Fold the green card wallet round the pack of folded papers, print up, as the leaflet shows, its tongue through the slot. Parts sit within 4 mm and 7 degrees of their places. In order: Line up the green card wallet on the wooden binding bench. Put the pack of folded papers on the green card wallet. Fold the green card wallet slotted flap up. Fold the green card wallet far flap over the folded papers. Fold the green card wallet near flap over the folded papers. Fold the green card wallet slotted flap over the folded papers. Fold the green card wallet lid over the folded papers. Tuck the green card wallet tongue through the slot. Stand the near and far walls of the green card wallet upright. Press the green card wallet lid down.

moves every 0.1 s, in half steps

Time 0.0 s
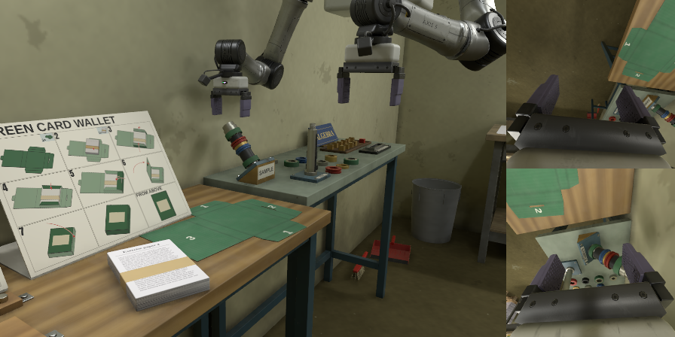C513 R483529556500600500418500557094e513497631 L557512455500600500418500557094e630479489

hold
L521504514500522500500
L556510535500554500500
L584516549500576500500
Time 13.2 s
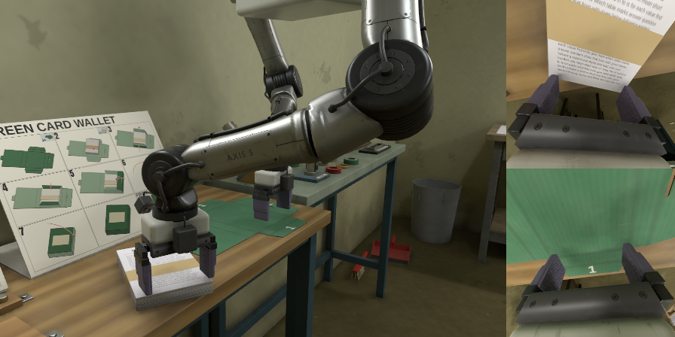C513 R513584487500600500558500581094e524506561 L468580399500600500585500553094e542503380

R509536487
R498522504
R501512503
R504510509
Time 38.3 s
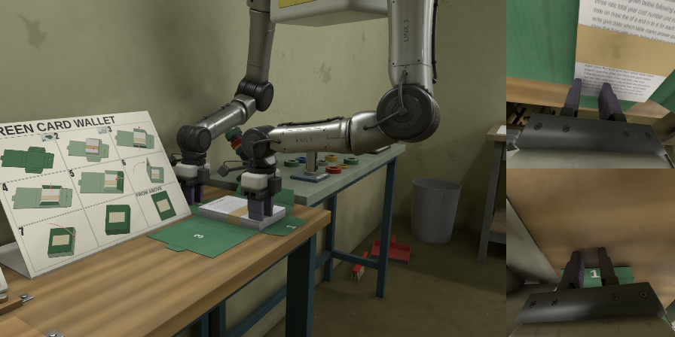C513 R457588526495600494556508583026e503514593 L504583481500600500557500582030e572516440

R509488500498518499500
R508478498e504498509
R510472494
R514470491
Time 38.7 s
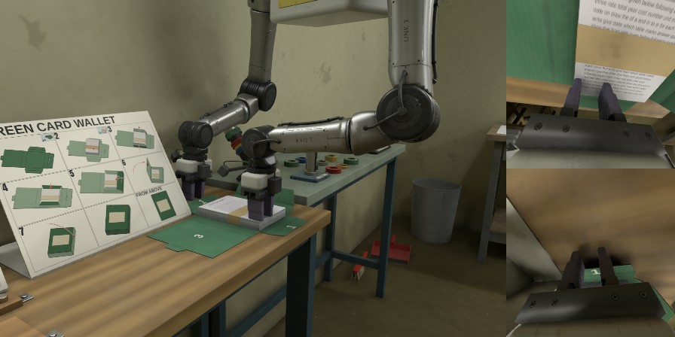C513 R458585526494600494562508578026e505514594 L504583481500600500557500582030e572516440

R517470489498500499500
R520472488
R525476484501498498500
R529478479502498496500
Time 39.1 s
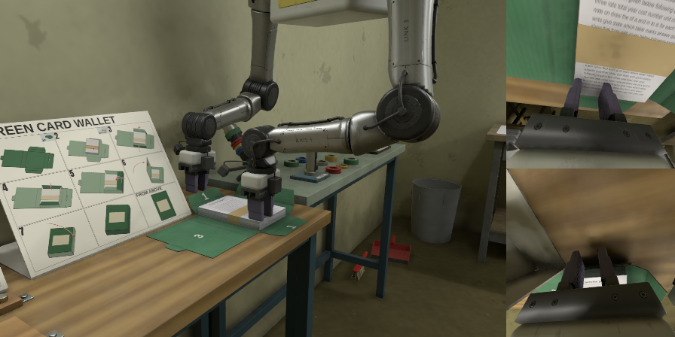C513 R461578524494600494561508579026e506514594 L504583481500600500557500582030e572516440

R535484476503496495500
R538488475506496494500
R538494475506496494500
R536500474505496496500
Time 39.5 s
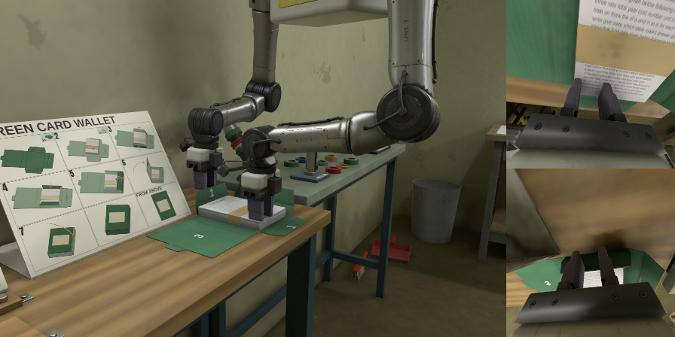C513 R468576519498600497559503581026e509515590 L504583481500600500557500582030e572516440

R530508477505496498500
R526514480504496497500
R521522486
R516526491 L500510500
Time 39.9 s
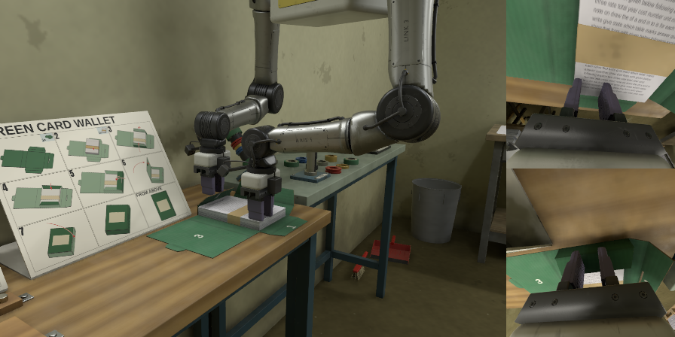C513 R473578515500600500557500582026e511516586 L504583481500600500557500582030e572516440

R511524497 L500500500
R504520500e495500497 L505490498500500500540
R502514501 L527486492500500500540
R498510504 L550488486500498500540
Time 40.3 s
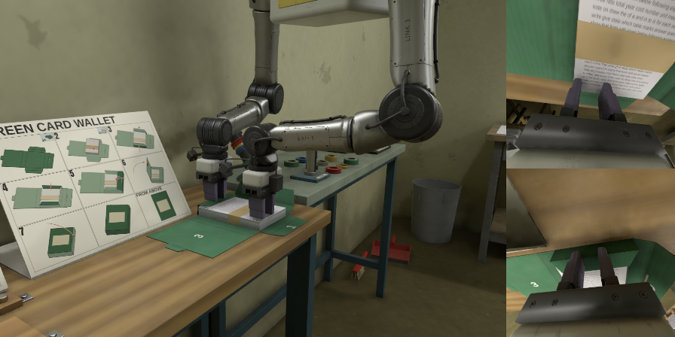C513 R474581514500600500557500582026e511517585 L506581481500600500557500582030e574516439

L566496483500498500540
L566500483500498500540
L564510486500498500540
L562520490500496500540
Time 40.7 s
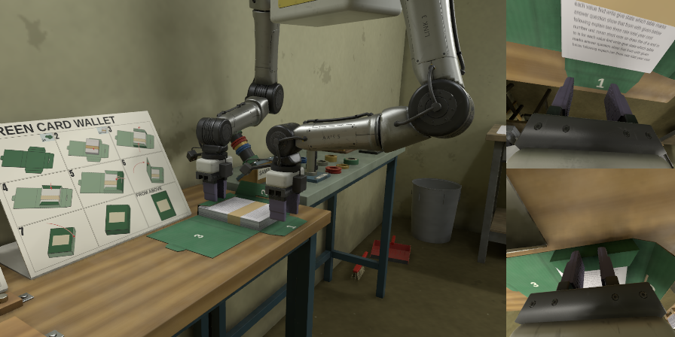C513 R474581514500600499557500582026e510517585 L520581477500600500556500583056e586513434

L562528490500498500538
L555530491500498500500
L538522493
L517510498
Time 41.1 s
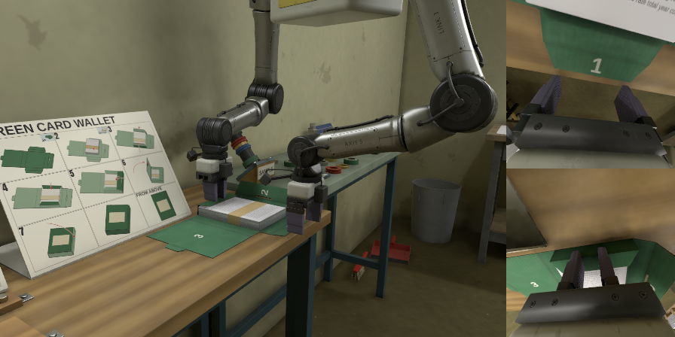C513 R474581514500600499557500582026e510517585 L531586475500600500554500584092e594511433

L504504500
hold
L500500500
hold
hold
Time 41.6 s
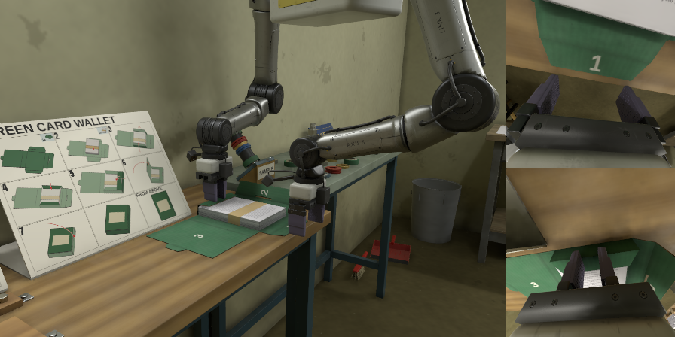C513 R474581514500600499557500582026e510517585 L532587475500600500554500584094e595511433

L500510500
L500518500
L498514499
L497504501
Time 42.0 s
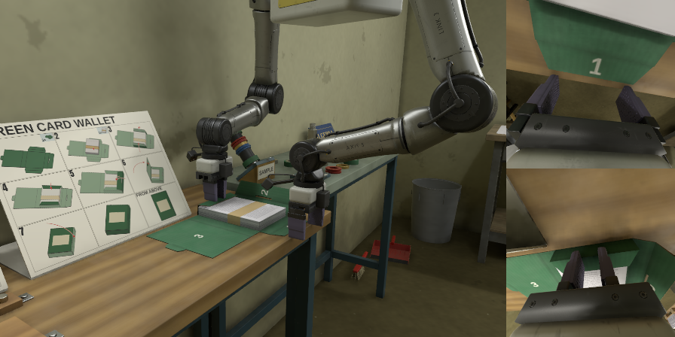C513 R474581514500600499557500582026e510517585 L532589475500600500554500584094e594511433

L494502503
L487502507
L490500506504500497500
L494498503506502497500
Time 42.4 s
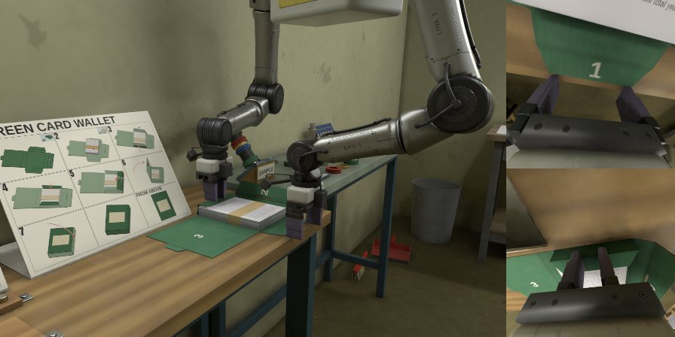C513 R474581514500600500557500582026e510517585 L530589476501600501554498584094e593511434

L494498503505508498500
L495498502503514499500
L495490502
L494478503
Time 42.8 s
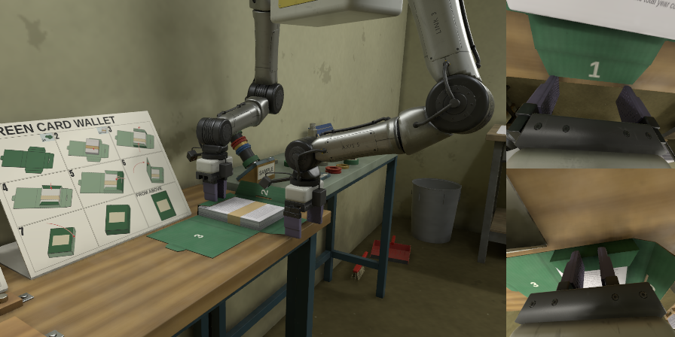C513 R474581514500600500557500582026e510517585 L530587476503600502559497580094e592511432

L490470506502502501500
L486468509
L483468511
L479468514
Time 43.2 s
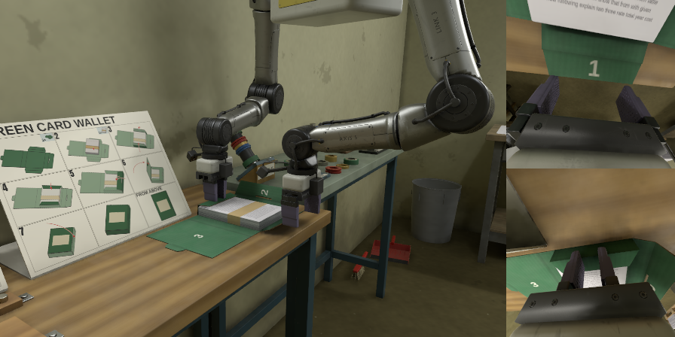C513 R474581514500600500557500582026e510517585 L528581477503600502559496581094e591511432

L477472517
L479478523
L490486540
L506494557
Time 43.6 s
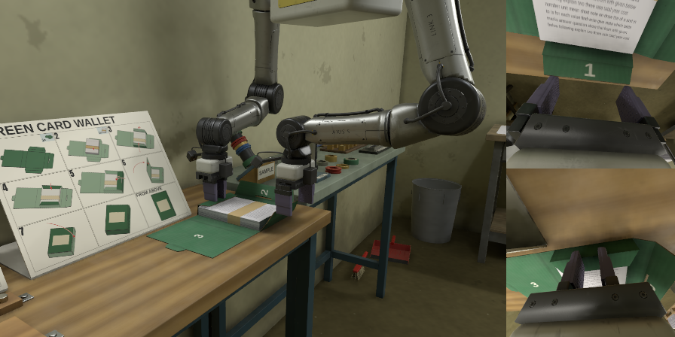C513 R474581514500600500557500582026e510517585 L525576483502600502559497581094e589512434

L520496569e498512533
L523496569
L519496562
L514498555
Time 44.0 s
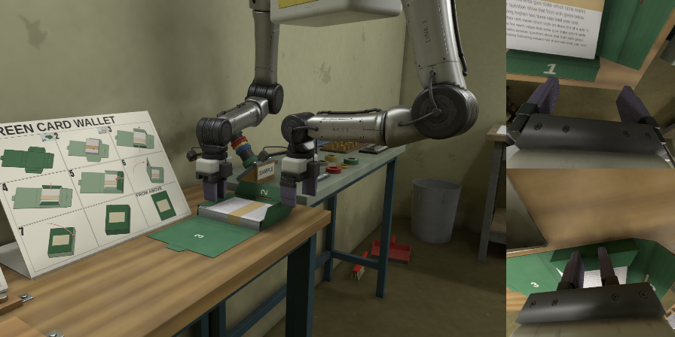C513 R474581514500600500557500582026e510517585 L530576496502600503560497580094e590515442

L498498542500500500500
L481500528500498500500
L469506520500496500500
L469514515500496500500
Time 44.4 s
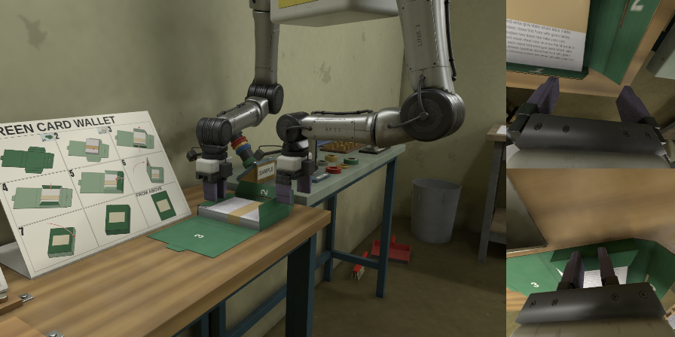C513 R474581514500600500557500582026e510517585 L526577502502600502558497582094e587517448

L475520509
R501510503 L482524504
L489524499
L493520496
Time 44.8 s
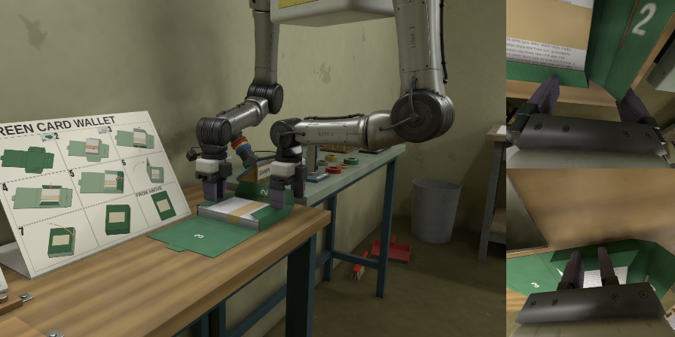C513 R474581514500600500557501582026e510517585 L523581503502600502557497582094e583518451

L498514495
L502510492
hold
hold
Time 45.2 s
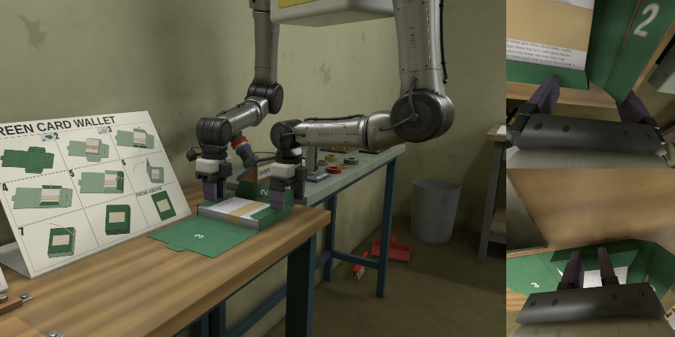C513 R474581514500600500557501582026e510517585 L523581503501600502558498582093e583518451

L502508492500500500492
L502510492500500500483
L499508488501500498500
L499508488503500495477
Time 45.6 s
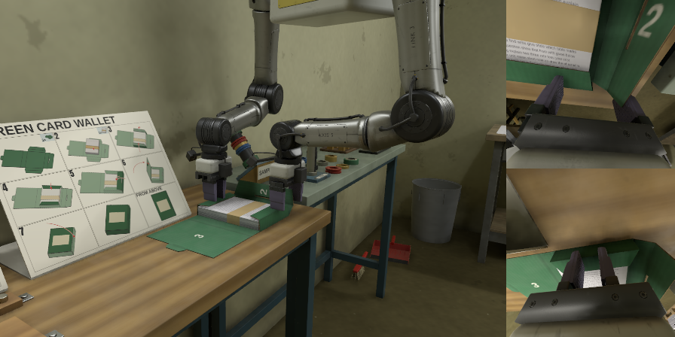C513 R474581514500600500557500582026e510517585 L522581502500600501557499582077e583518450

L502506492506500494500
L503506495508500493485
L503504495509500491500
L505504496512500490489
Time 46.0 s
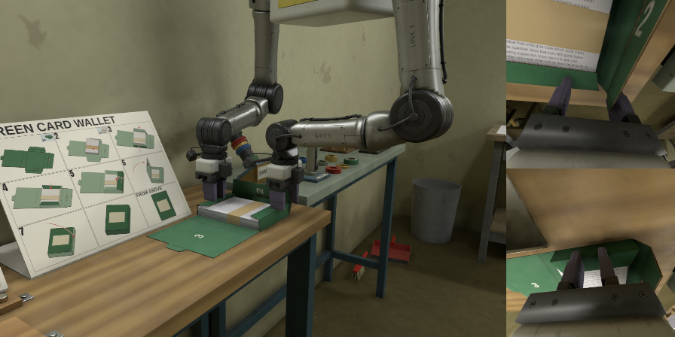C513 R474581514500600500557500582026e510517585 L520581500503600505557494582055e582517449

L502504492515500490500
L504504493516502488491
L501502489513500489500
L500502491515500490491
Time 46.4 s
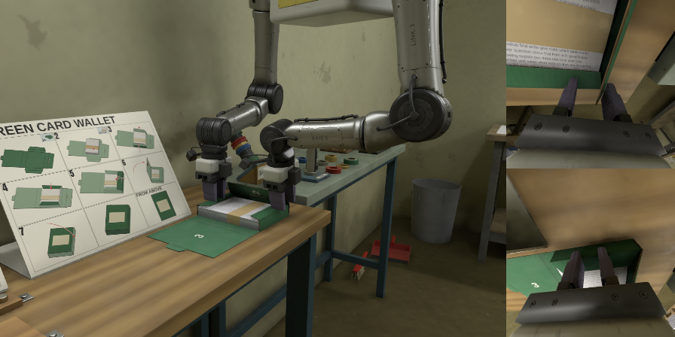C513 R474581514500600500557500582026e510517585 L519580498510598515556482581038e581517446

L499504488513500489500
L499504488512500490500
L498506487508500493500
L497508485
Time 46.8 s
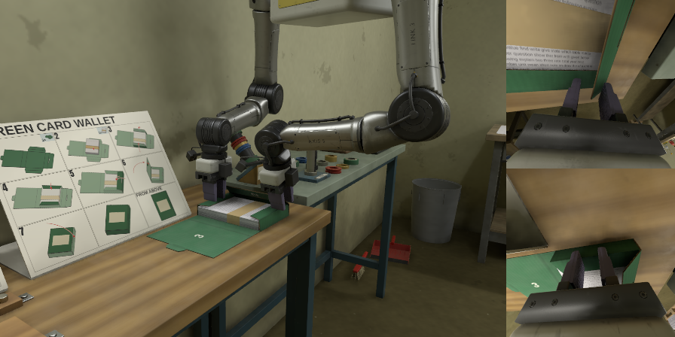C513 R474581514500600500557501582026e510517585 L519580498516596523555472578032e579517445

L497510485494500503500
L499512486485500508500
L500514491480498512500
L500514491479498514500
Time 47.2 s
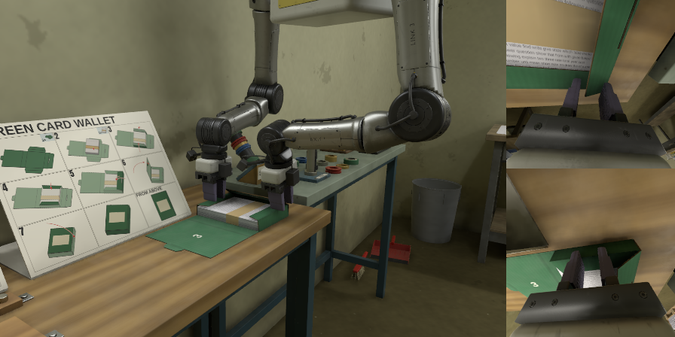C513 R474581514500600499557501582026e510517585 L518580497509599514557483581032e580517445

L500514491480500512500
L502514492484500509500
L504512493488500505500
hold
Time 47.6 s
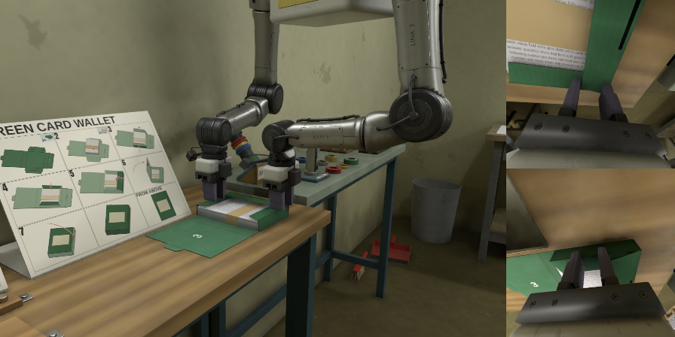C513 R474581514500600500557501582026e510517585 L518581497503600506558493581033e581517446

hold
hold
hold
R503498504
R504484505500500500474
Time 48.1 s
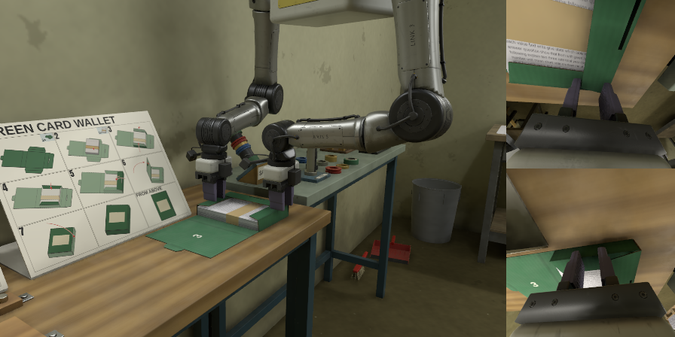C513 R474581514500600500557500582026e510517585 L518581497503600506558494581033e581517447

R511472506490500506500
R516468508479500514500
R526478516475500518500
R533490520475502518500
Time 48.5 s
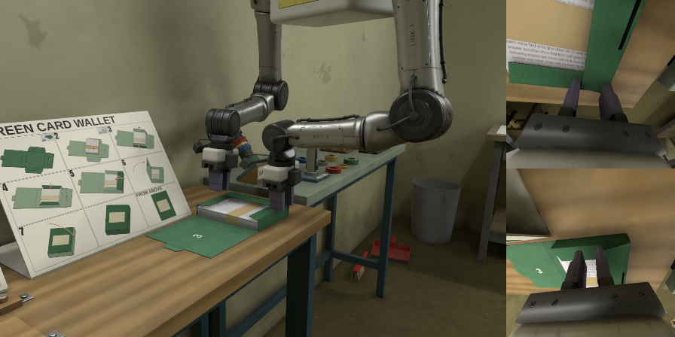C513 R477575517492599488557515581014e516514594 L518581497503600506558493581033e581517447

R538498522475502518500
R537504524475500518500e542466561
R533510527475500518500e538464556
R531512528475500518500
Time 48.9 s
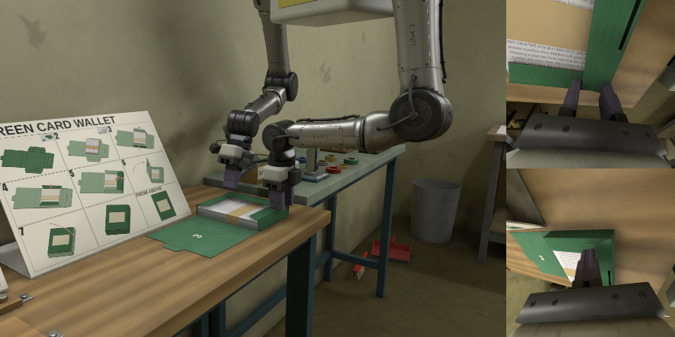C513 R485576522479593470554537576000e526507606 L518581497503600506558494581033e581517447

R531514528475500518500
R529516527475500516500
R518520517484500509500
R507522504
